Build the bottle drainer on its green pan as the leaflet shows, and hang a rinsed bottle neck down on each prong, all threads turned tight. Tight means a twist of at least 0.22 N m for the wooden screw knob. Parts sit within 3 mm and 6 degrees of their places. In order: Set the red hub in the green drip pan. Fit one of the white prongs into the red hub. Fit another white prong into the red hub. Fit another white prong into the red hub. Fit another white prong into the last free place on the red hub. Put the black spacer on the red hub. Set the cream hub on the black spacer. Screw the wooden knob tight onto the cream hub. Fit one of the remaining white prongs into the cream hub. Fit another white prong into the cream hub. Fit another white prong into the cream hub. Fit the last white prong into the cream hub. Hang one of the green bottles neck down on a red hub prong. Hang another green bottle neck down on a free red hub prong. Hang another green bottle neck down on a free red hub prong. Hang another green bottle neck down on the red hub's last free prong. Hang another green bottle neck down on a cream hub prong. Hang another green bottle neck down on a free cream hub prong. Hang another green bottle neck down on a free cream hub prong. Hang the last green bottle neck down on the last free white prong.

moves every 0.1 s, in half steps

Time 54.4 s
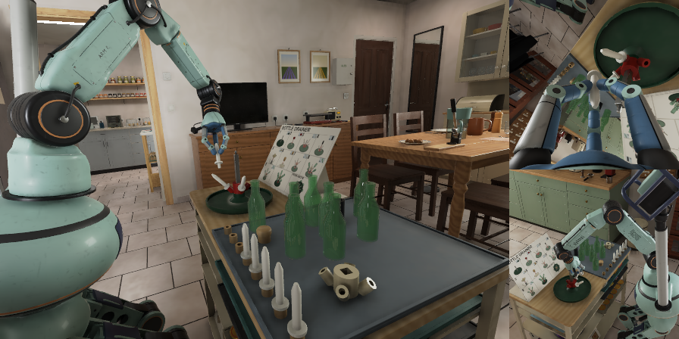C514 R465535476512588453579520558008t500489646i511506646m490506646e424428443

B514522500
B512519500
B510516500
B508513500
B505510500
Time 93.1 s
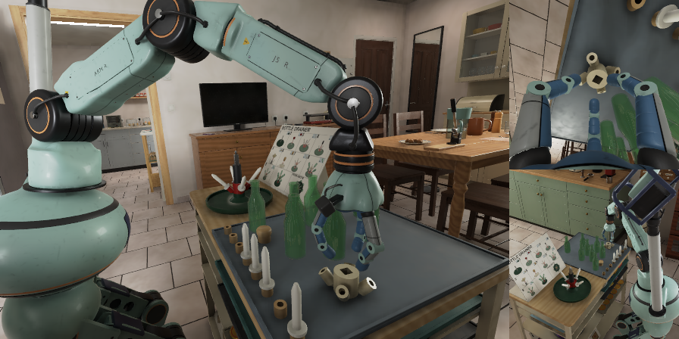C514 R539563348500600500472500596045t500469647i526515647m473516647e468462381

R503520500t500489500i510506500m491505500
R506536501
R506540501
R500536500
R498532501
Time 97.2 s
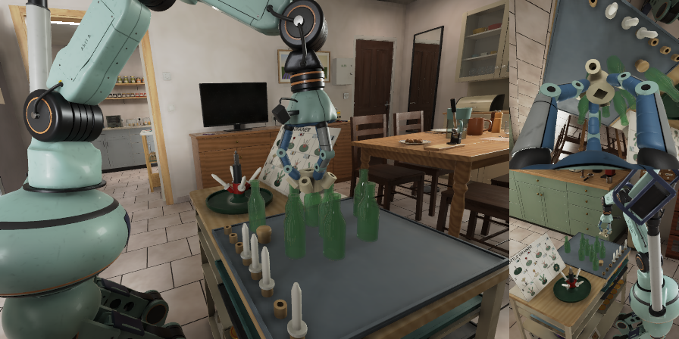C514 R526529370505600498467504594034t500484645i527515646m474514646e449430397

R459466596499504506500
R460474600501504504500t500512494i478490490m523490489
R461480602502504506500
R465484604502504506500
R467488605
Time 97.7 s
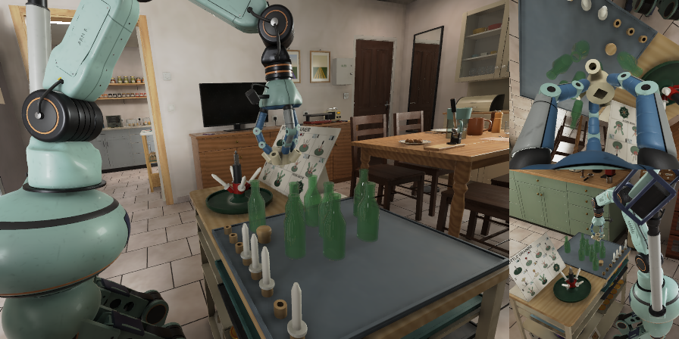C514 R515522397502600498471503596034t500484645i527515646m474514646e438420410

R467492602501502504500
R468494604
R469494606501502502500
R468496607501502502500i477491490
R468496607
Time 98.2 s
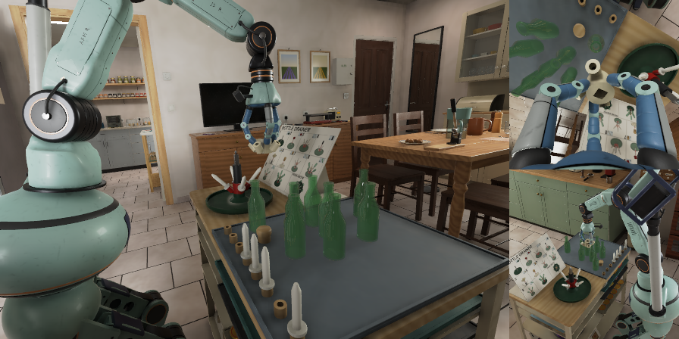C514 R506520426500600497472503596034t500484645i527515646m474514646e430417420

R469498606
R468500604
R468498604503498500500
R465498604
R467500602504498499500t500511495m524491490
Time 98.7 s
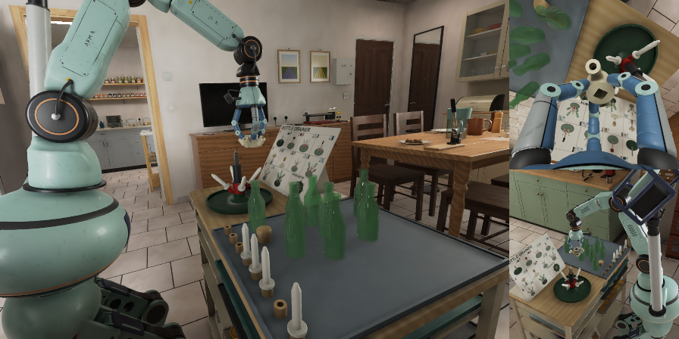C514 R497520456500600498472502596034t500484645i527515646m474514646e427417428

R467500600504496499500
R471502587503496500500
R474504569503496500500
R484512539
R493516518
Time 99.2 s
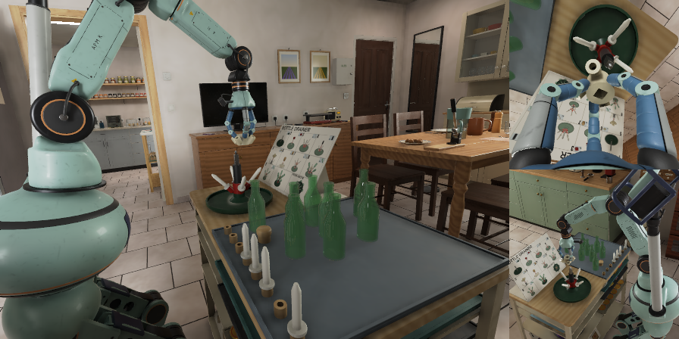C514 R490521476500600499469501595034t500484645i527515646m474515646e426418434

R498512504
hold
Ri476492490m524491489
hold
R499500498
R486506498503502500500
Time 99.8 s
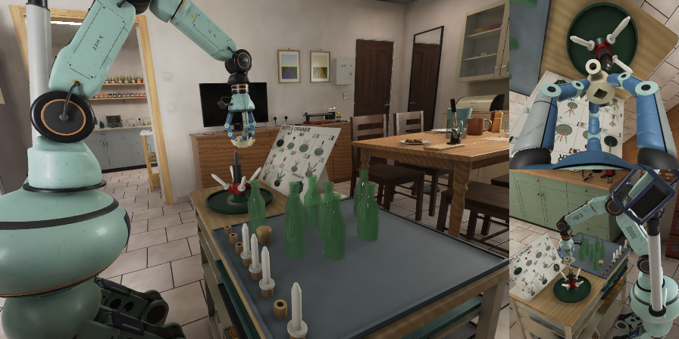C514 R490523477500600500469500595034t500485645i526515646m474515646e426419435

R470512497506502501500
R468514497506500501500
R475518496506500501500
R489520498
R496520498
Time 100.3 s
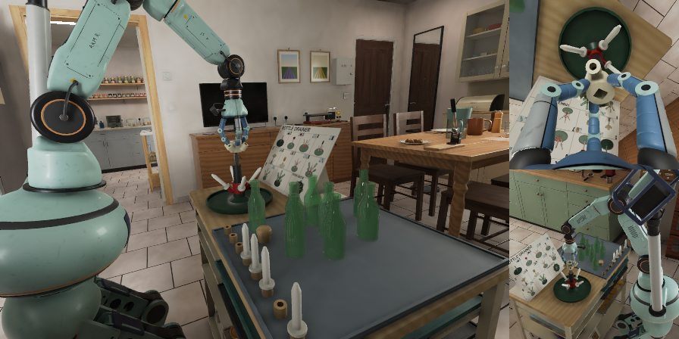C514 R483527476500600504470496595034t500485645i526515646m474515646e424417433

R500512500
R500504500
hold
hold
R500502500
R500508500
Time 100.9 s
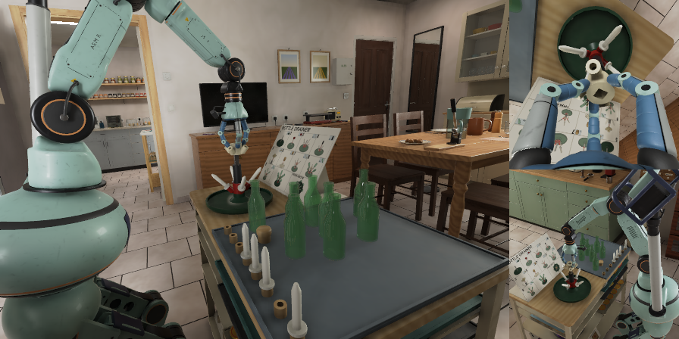C514 R483530476500600505470496595034t500485645i526515646m474515646e424417434

R500510500t500510496m525492489
R500512500
R500512500
R501512502
R501510502
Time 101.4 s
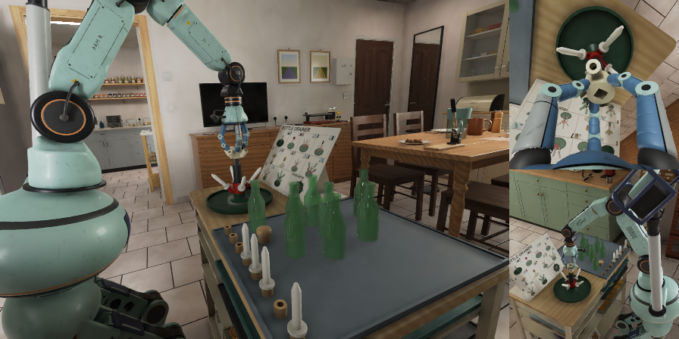C514 R483533476499600504469496595034t500485645i527515646m474515646e426418434

R501510502
R503512500
R503512500
R503512500
R500512500
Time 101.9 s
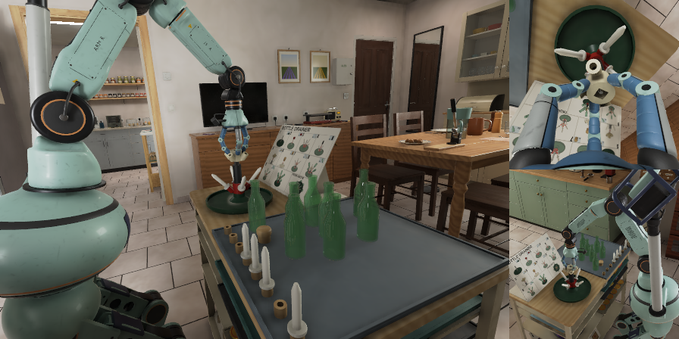C514 R483536476499600504469496595035t500485645i527515646m475515646e427419435

R500512500
R503512500
R503510500
R501510502t500509496i475493490m525491488
R501512502
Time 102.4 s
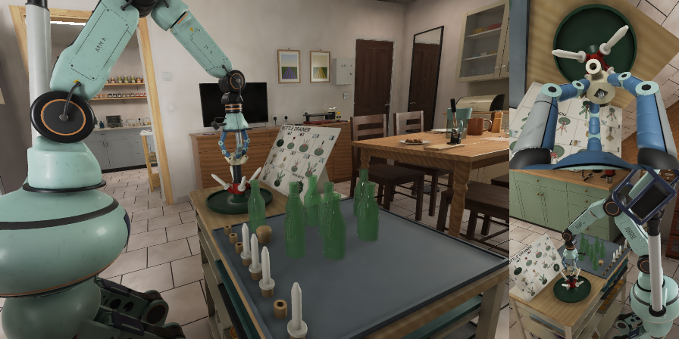C514 R483539476499600504469496595035t500485645i527515646m475515646e428420436

R503510500
R502506499
R500500500
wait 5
Rt500505498i484494495m516494494
R503500500t500501499i496499499m504498499
Rt500498500i501501500m499501500
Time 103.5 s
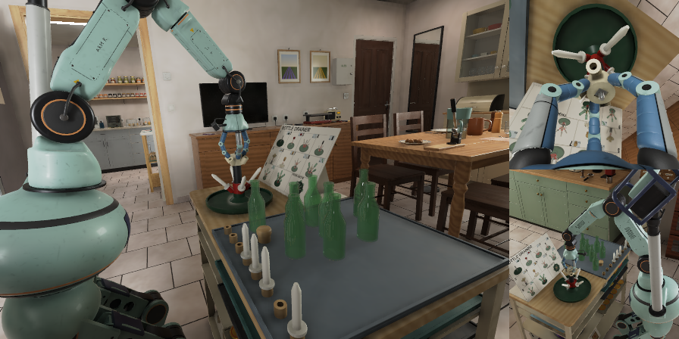C514 R483539476499600504469496595037t500484645i528516646m474516646e429421436

Rt500497500i502502500m497502500
R500502500t500491500i504503500m494503500
Rt500476501i514509500m485508500
Ri514508500m490506500
Ri506504500m496502500
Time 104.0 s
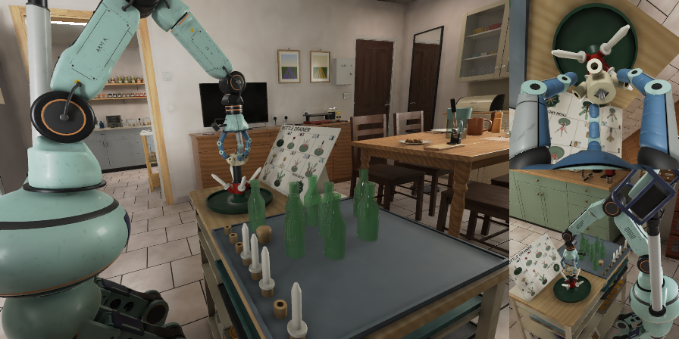C514 R483539476500600505469496595071t500461646i541524647m462522646e429421436

Ri497498500
Ri494497500
R500494500
R500476500m501499500
R502460499i499499500
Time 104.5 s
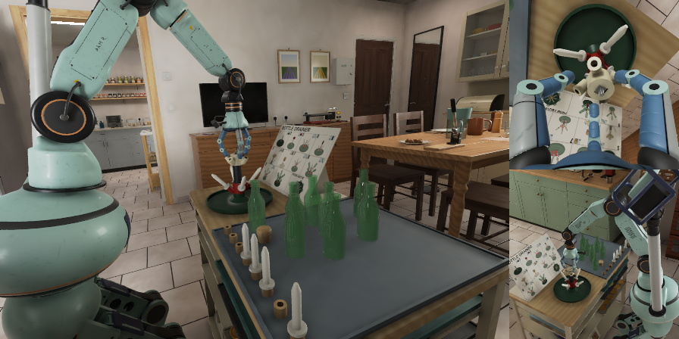C514 R483536476500600505469496595068t500459646i536521647m463521647e428420436

R500452497
R501458494
R507474482500502500500
R512492466
R518504441499502498500
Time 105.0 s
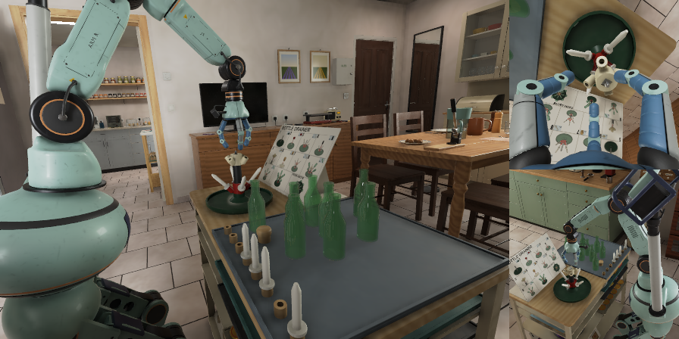C514 R485529470500600505470496595067t500459646i536521647m464521647e424417432

R521510419499502498500
R522512406499502498500
R521512402498502497500
R521512399498500494500
R520512400498500494500
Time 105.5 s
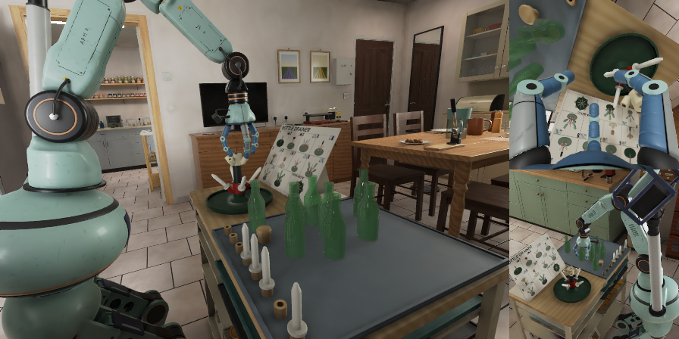C514 R491532444503600504471497596067t500459646i536521647m464521647e424415424

R520514397498500494500
R520516397495500494500
R520518400495498494500
R522522403495498494500
R526530405494498495500
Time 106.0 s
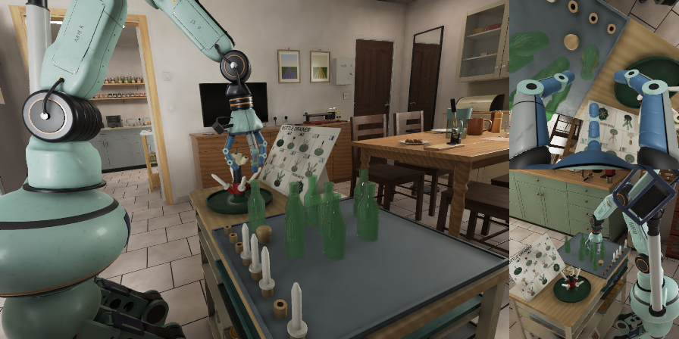C514 R497537416509600502470501595067t500459646i536521647m464521647e428415417

R525544411496496498500
R525562426497494502500
R522578443496494505500
R515588464497496510500
R507586480498498511500
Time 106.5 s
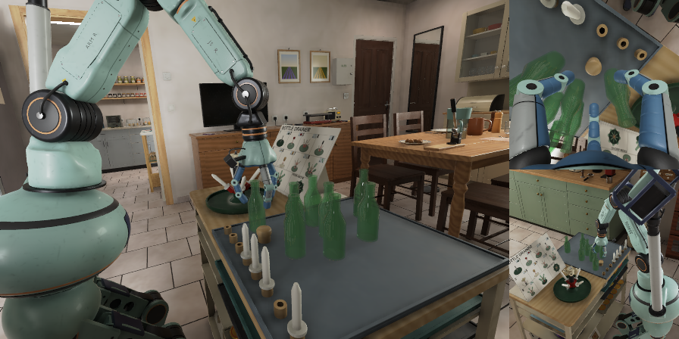C514 R502557399503600500466501594067t500459646i536521647m464521647e445426411

R503568490500500507500
R500544497500500503500
R497520500
R498506501500500500500
hold
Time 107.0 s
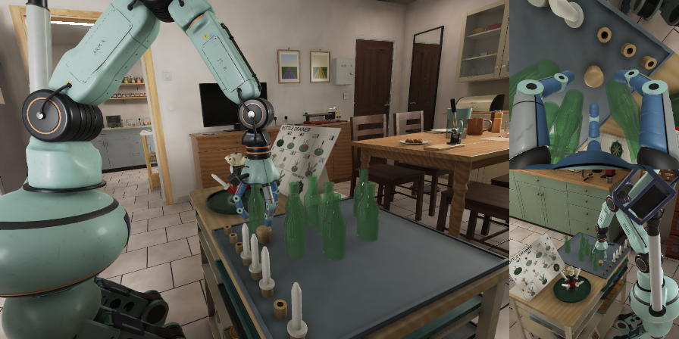C514 R502565399500600500466500594067t500459646i536521647m464521647e453432409

R500500500
R500506500t500504500i496497500m504498500
R502522503
R506536505t500505500i495498500m504498500
R505538504i496498499m504498499
R501534502t500501500i499500500m501499500
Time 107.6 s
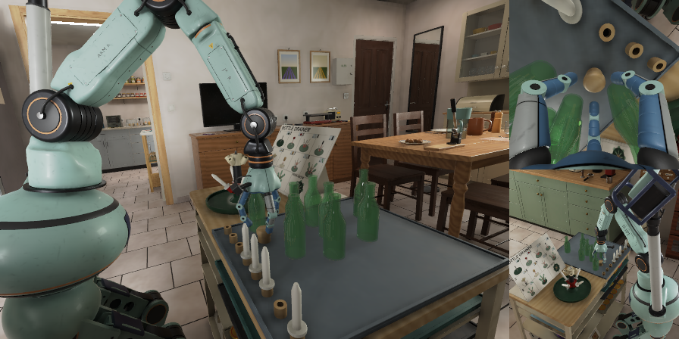C514 R503572399500600500466500594057t500464646i531518647m468519646e457437409

R500528500t500504499i494496499m506497499
R500522500t500500501i500500501m500500501
R500512500i501500500
Rt500498500
Rm499500500
